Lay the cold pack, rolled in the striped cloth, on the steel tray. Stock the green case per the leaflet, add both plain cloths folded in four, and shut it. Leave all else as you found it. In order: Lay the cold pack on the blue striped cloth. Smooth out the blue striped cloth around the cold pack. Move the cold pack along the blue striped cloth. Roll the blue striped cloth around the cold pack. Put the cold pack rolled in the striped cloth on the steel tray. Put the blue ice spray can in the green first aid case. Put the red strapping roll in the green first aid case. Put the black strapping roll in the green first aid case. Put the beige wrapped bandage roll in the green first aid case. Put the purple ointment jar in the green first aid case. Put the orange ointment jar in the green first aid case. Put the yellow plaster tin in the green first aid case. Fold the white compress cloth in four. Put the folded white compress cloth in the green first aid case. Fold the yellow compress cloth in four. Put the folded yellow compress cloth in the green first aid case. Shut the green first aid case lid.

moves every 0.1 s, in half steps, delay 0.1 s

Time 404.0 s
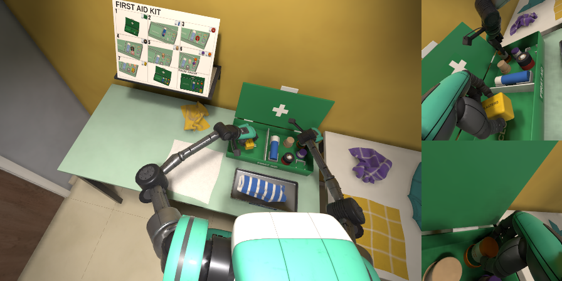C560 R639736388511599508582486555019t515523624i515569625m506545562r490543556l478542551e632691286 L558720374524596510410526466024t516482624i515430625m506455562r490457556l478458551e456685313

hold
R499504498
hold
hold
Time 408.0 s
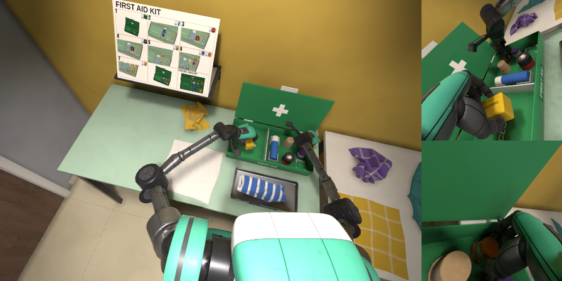C560 R639742389512599508582486556026t514518624i515574625m506545562r490543556l478542551e630692287 L558720374524596510410526466024t516482624i515430625m506455562r490457556l478458551e456685313

Rm500500506r500498507l501498506
Rm500500506l500499503
R500496500m500500506r500500504l500500503
R500490500r500500502l500500502
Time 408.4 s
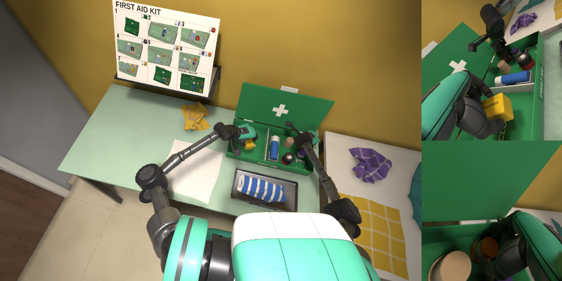C560 R639742389512599508582486556029t514516624i515577625m506544570r490540563l478540556e630692287 L558720374524596510410526466024t515482624i515430625m506455562r490457556l478458551e456685313

R499478498r500500502
R501470497
R500466500r500500502l501500501
R500468500r500500501
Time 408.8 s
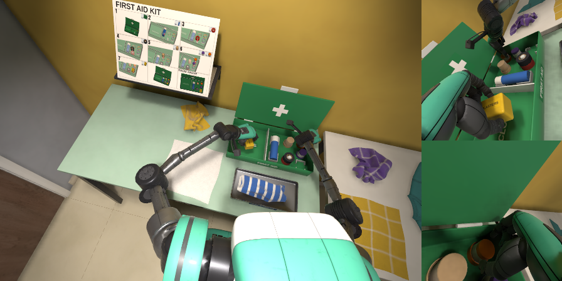C560 R639737389512599508582486556029t514516624i515577625m506544574r490540565l478540558e631691286 L558720374524596510410526466024t514482624i515430625m506455562r490457556l478458551e456685313

R500476500
R502486499l500499501
R502494499
hold
